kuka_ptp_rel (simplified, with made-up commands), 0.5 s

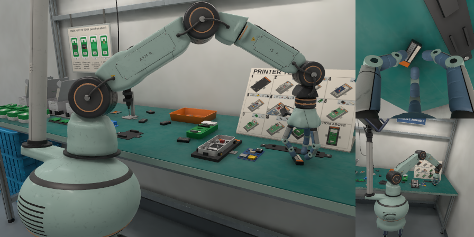R joints 57 46 70 10 58 4, 319 -523 830, 0 0 -100, 41 -91 0, 31, tips 0 -23 146, 20 12 146, -20 12 146. Torso joints 191. Base. Camera -577 -651 1172, 81 54 -25, 55 -84 -4

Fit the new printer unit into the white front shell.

PTP_REL {A1 -0.10, A2 0.62, A3 -0.08, A4 0.05, A5 -0.52, A6 0.00}
GRIP(29.5)
SET_thumb({thumb_x 0.0, thumb_y 2.3, thumb_z -0.2})
SET_index({index_x -1.5, index_y -1.6, index_z 0.0})
SET_middle({middle_x 1.5, middle_y -1.1, middle_z 0.0})
